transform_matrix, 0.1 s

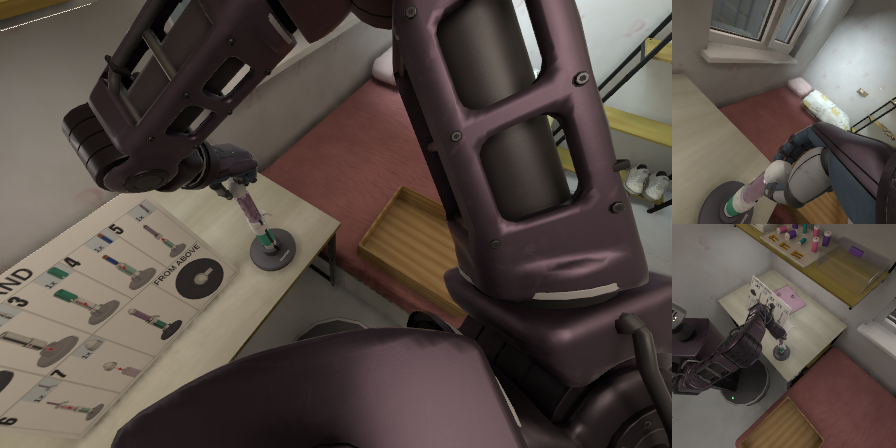R 408 109 1044, 7 11 -99, 80 -60 -1, 24, tips 13 19 105, 20 54 105, 5 55 105, -8 36 47, -18 35 43. Base. Camera 116 -14 1360, 49 -10 -87, -20 -98 0
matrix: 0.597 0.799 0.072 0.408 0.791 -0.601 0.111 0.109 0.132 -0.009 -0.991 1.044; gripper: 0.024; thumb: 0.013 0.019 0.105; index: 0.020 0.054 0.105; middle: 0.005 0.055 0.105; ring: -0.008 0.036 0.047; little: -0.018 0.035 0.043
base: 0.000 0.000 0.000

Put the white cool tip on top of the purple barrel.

matrix: 0.514 0.856 0.052 0.407 0.847 -0.516 0.123 0.109 0.132 -0.019 -0.991 1.043; gripper: 0.030; thumb: 0.013 0.015 0.105; index: 0.020 0.060 0.105; middle: 0.005 0.060 0.105; ring: -0.008 0.035 0.048; little: -0.018 0.034 0.043
